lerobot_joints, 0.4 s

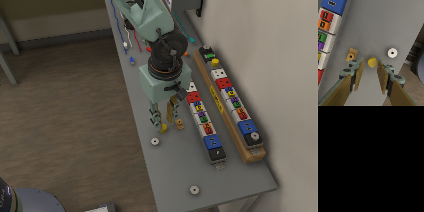R joints -5 33 118 1 28 -101, 692 63 53, 2 1 -100, -97 -25 -2, 34. Torso joints 28. Base. Camera 532 -459 817, 16 60 -78, 97 -25 1
{"j1.pos": -5.1, "j2.pos": 32.9, "j3.pos": 118.0, "j4.pos": 1.5, "j5.pos": 28.0, "j6.pos": -100.8, "grip.pos": 19, "t1.pos": 27.6, "forward.pos": 0.0, "left.pos": 0.0, "turn_left.pos": 0.0}

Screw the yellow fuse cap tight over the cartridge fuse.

{"j1.pos": -5.4, "j2.pos": 33.1, "j3.pos": 117.7, "j4.pos": -0.3, "j5.pos": 28.8, "j6.pos": -99.1, "grip.pos": 19, "t1.pos": 27.6, "forward.pos": -0.1, "left.pos": -0.1, "turn_left.pos": 0.0}
